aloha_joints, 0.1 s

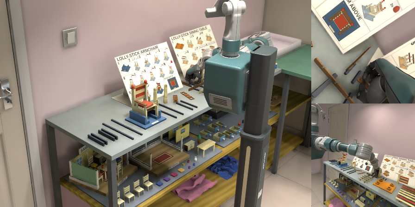R joints 49 88 -73 96 60 -35 20, 479 -515 -2, -3 -23 -97, 100 1 -3, 3, tips 18 33 106, 19 58 107, 7 43 67, -10 41 59, -22 41 54. Torso joints 658. Base. Camera -649 1665 1037, 49 -76 -43, -84 -54 1
[0.858, 1.542, -1.268, 1.674, 1.045, -0.613, 0.352, 0.03, 0.018, 0.033, 0.106, 0.019, 0.058, 0.107, 0.007, 0.043, 0.067, -0.010, 0.041, 0.059, -0.022, 0.041, 0.054, 0.658, 0.000, 0.000, 0.000]

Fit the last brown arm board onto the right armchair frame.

[0.876, 1.562, -1.245, 1.698, 1.076, -0.650, 0.326, 0.00, 0.018, 0.036, 0.105, 0.019, 0.055, 0.106, 0.007, 0.043, 0.066, -0.010, 0.041, 0.058, -0.021, 0.041, 0.053, 0.658, 0.000, 0.000, 0.000]
